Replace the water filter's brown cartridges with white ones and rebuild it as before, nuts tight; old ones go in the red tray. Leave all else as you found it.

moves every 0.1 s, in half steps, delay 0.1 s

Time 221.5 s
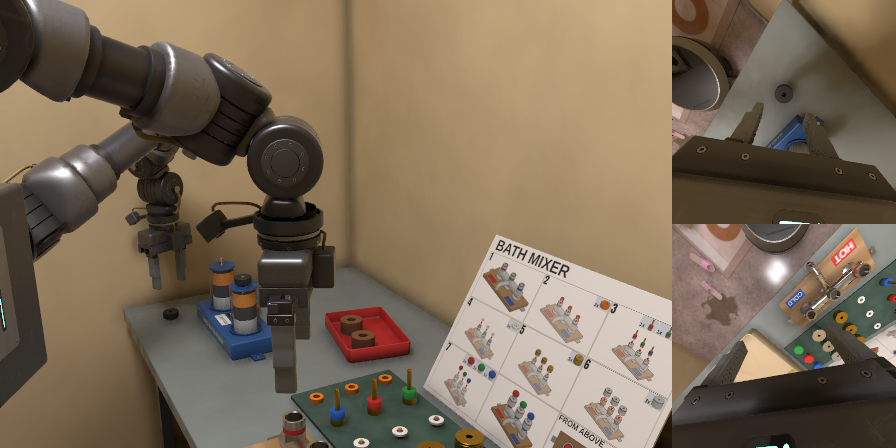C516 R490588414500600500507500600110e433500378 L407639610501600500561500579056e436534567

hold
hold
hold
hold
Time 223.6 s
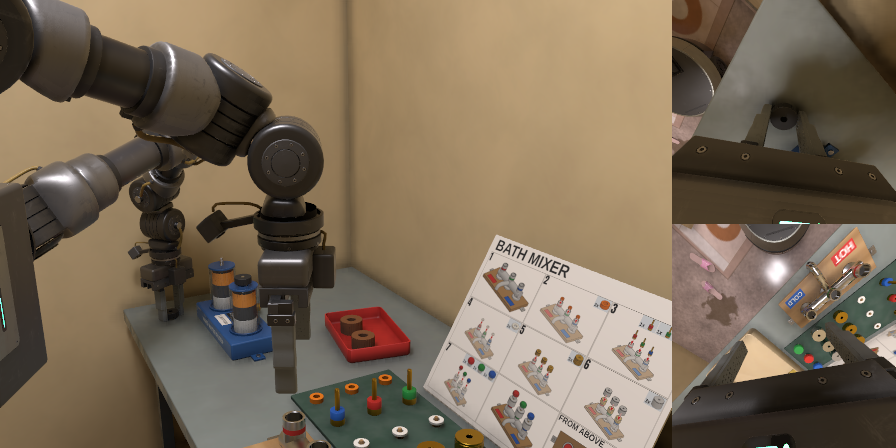C516 R490588414500600500507500600110e433500378 L406658610500600500561500579033e434546574

hold
L500492500500496500500
L500480500500492500494
L502458498500484500500
L507434497500474500500
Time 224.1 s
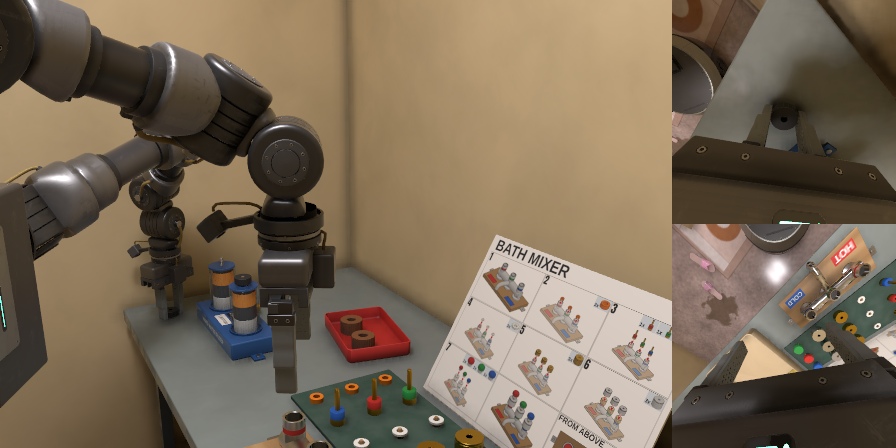C516 R490588415500600500507500600110e433500378 L406657610500600500559500580033e435545574

L513420495500468502500
L522418494500468502500
L526432495500472500500
L523450497500476500500
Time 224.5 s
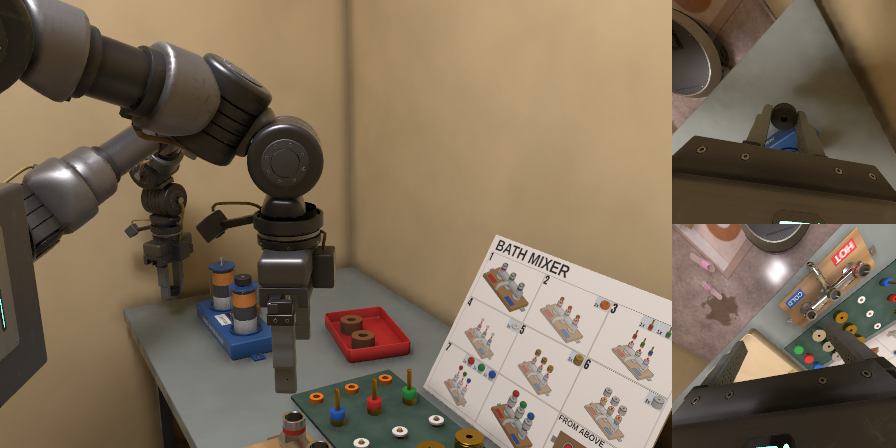C516 R490588414500600500507500600110e433500378 L409642609500600500542500591033e436535567

L524462495500474500500e499462475
L532458495500470500500
L547450492500464500500
L559442490500462500500
